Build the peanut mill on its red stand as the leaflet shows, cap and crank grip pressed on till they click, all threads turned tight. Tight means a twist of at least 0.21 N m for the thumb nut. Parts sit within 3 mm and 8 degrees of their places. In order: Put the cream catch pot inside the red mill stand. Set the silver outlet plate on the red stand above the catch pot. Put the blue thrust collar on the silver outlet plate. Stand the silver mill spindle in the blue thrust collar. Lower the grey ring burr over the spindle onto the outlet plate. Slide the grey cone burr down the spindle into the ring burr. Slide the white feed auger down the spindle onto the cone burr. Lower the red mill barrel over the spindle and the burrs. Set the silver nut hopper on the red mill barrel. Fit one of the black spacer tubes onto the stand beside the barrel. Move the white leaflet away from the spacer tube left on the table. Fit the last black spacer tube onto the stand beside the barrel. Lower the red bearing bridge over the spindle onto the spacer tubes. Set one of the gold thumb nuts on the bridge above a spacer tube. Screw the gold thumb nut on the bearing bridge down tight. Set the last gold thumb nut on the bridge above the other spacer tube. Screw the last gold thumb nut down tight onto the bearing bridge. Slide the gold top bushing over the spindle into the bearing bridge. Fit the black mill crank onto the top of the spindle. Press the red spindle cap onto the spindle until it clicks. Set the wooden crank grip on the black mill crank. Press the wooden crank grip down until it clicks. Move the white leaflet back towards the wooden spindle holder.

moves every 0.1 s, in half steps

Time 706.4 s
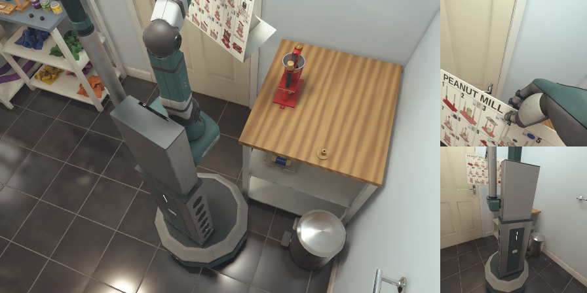C559 R491680548473591531577501564000t515541624i524555625m507553626e454655430

R594488468501522498500
R595494467500522497500
R596496465498522499500
R596498465500522500500
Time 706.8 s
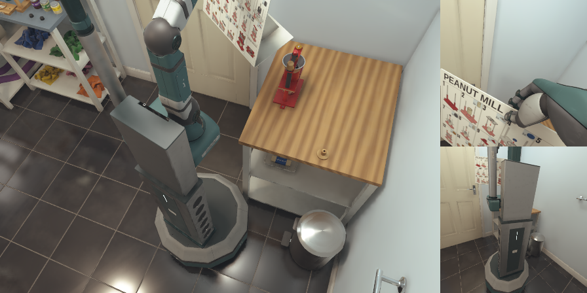C559 R510678542479591535586500552000t515541624i524555625m507553626e454655432

R595498467500522500500
R596498465500522500500
R596498465500522500500
R596498465501522498500
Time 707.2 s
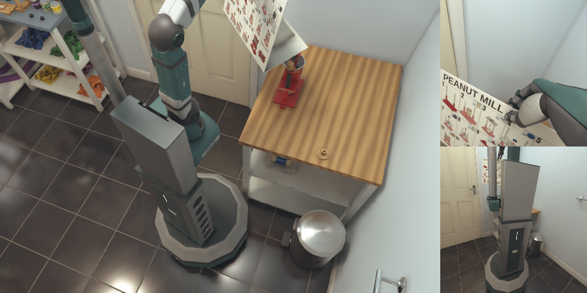C559 R528678536484591538593501538000t515541624i524555625m507553626e456655435

R593498465501520498500
R593498465498520499500t500519492m499489494
R596498465498518499500
R596498465500518497500
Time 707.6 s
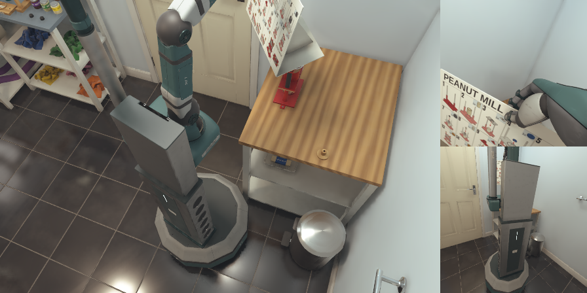C559 R547677529490592539597500525000t515541624i524555625m507552626e462656440

R593498465501518498500
R591496464500518500500
R593496465500518500500
R594498464501516498500
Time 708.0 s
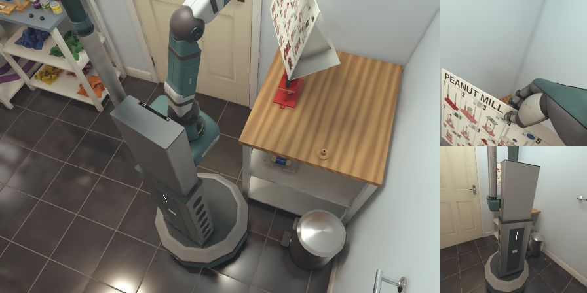C559 R565676523494591540599501513000t515541624i524555625m507552626e470657445

R591498464501516498500
R591496464500514500500
R592496467500514500500
R592502467501514498500
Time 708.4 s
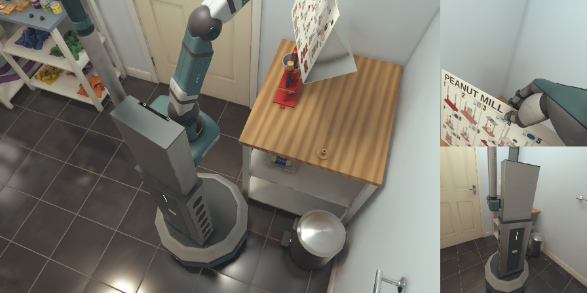C559 R584676517498591540600501502000t515541624i524555625m507552626e482661450

R590508466501512498500
R588516466500512497500
R586528468500512500500
R582538470500510500500
